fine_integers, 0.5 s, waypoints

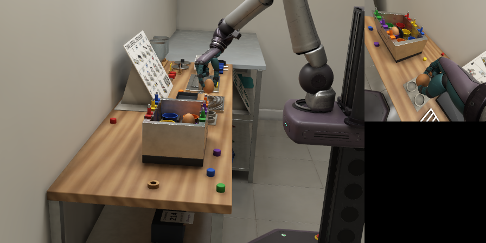R 431 -110 149, -14 22 -97, 85 53 0, 20, tips 15 22 124, 15 70 125, 6 44 65, -10 41 58, -22 40 53. Base. Camera 375 1628 593, 8 -94 -33, -99 -10 3
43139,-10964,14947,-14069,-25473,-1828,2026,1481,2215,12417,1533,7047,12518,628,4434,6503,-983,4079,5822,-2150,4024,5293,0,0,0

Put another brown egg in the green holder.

44964,3463,20970,-12474,-26159,-1644,534,1599,2971,12318,1607,6371,12382,628,4452,6479,-994,4097,5798,-2134,4086,5204,-1,10,-1
